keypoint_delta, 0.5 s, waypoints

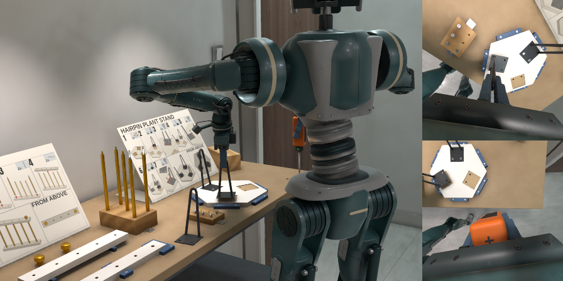R 300 432 1814, -29 95 12, 38 -1 92, 42. L 23 488 1657, 2 99 14, 11 -14 98, 8. Base. Camera 647, -1 24 97, 100 4 0

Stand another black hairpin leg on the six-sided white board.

R500499500504500509497500490 L505510501498501494500499509
